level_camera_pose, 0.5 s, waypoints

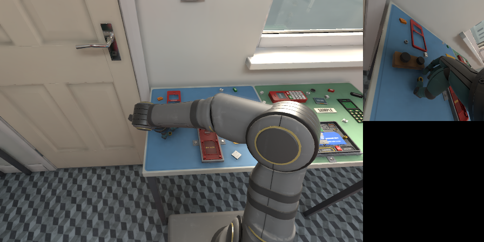R -40 521 409, 0 100 0, 59 0 80, 12, tips 15 22 90, 15 57 92, 5 37 62. Base. Head -3 48. Camera 1326, 0 74 67, 100 0 0
R490630352500600500559500580012t500500500i500500500m500500500 B500500500 E500500

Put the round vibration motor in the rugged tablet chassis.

R490631352500600500559500580005t500505500i500495500 E499500
